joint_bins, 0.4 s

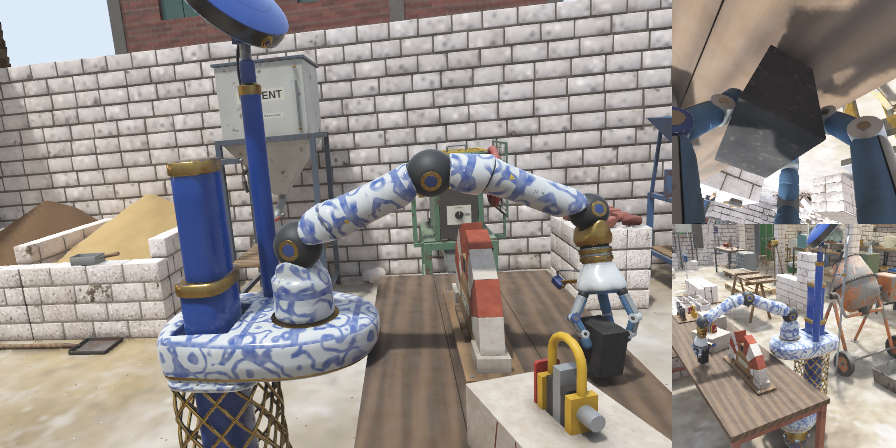R joints 12 58 19 59 -38 65 3, 686 -108 88, 6 -30 -95, 98 20 0, 40, tips 0 -45 147, 13 14 142, -13 15 142. Torso joints 480. Base. Camera 310 -1025 524, -15 97 -19, 99 14 -8

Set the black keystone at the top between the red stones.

125 110 130 103 139 168 112 45 128 128 128 128 128 128 128 128 128 128 128 128 128
